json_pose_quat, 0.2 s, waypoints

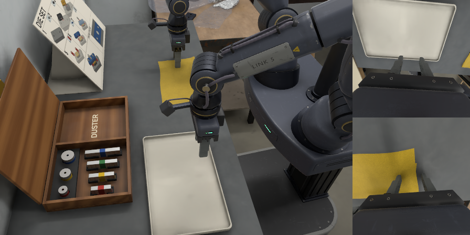R 375 -322 14, 0 3 -100, -15 -99 -3, 54. L 436 160 102, 0 0 -100, -12 -99 0, 44. Base. Camera 628 639 725, -18 -67 -72, -97 25 1
{"right": {"position": [0.375, -0.322, 0.014], "rotation": [0.016, -0.997, 0.078, -0.001], "gripper": 0.054}, "left": {"position": [0.436, 0.160, 0.102], "rotation": [0.002, -0.998, 0.061, 0.001], "gripper": 0.044}, "base": [0.000, 0.000, 0.000]}

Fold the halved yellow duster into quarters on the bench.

{"right": {"position": [0.375, -0.318, 0.011], "gripper": 0.043}, "left": {"position": [0.436, 0.161, 0.102]}}
